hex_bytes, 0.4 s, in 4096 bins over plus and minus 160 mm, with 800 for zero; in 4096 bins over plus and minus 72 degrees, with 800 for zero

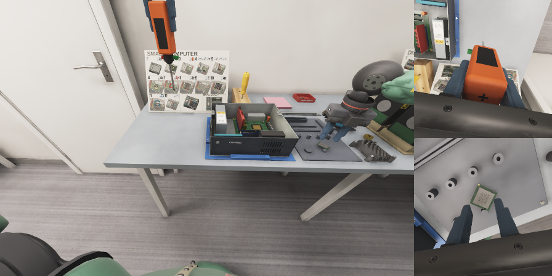R 454 338 384, 0 100 0, 96 0 -27, 34. L -114 21 461, 1 100 0, -99 1 16, 42. Base. Camera 394, 0 67 75, 100 0 0

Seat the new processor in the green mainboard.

7E78078837FE7F6B04B05800800800800800800B69800800800
